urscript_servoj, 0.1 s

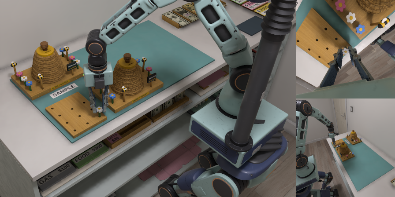R joints -37 32 7 103 -5 45 76, 391 334 74, 0 1 -100, -50 -87 -1, 22. Torso joints 313. Base. Camera -430 916 1021, 52 -53 -67, -68 -73 5
servoj([-0.6531, 0.5548, 0.1177, 1.8022, -0.0837, 0.7820, 1.3346])
rq_move(214)
set_torso([0.313])
set_base([0.000, 0.000, 0.0000])

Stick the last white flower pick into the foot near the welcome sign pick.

servoj([-0.6525, 0.5468, 0.1185, 1.8003, -0.0823, 0.7921, 1.3336])
rq_move(232)
set_base([0.000, 0.000, -0.0003])
